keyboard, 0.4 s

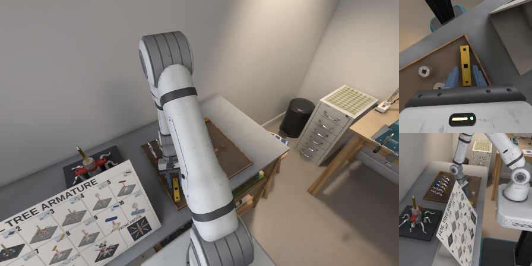R -100 738 410, 7 93 -37, -98 0 -18, 34. Base. Camera 781, 0 72 69, 100 0 0

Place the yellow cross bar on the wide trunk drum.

> a1 f14 w1
